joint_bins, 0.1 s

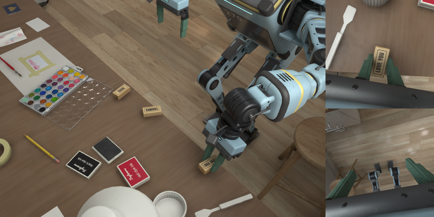R joints 152 17 -86 91 -67 100 -104, 497 -36 188, 0 0 -100, 0 -100 0, 110. L joints 137 44 -97 60 93 -73 9, 726 397 51, 33 -5 -94, -13 -99 1, 29. Torso joints 215. Camera 1155 692 820, -44 -52 -73, -76 65 0

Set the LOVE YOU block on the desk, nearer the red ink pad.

128 128 128 128 128 128 128 255 126 115 128 112 128 128 131 0 128
